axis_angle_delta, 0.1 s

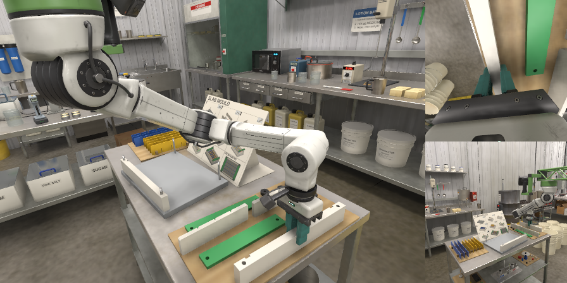R 704 -219 51, 0 0 -100, 2 100 0, 22. Base. Camera 301 -525 526, 46 79 -39, 84 -53 -7

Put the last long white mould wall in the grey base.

position: 0.0 0.0 0.5; rotation: -0.86 -0.51 -0.06 0.1; gripper: 0.0
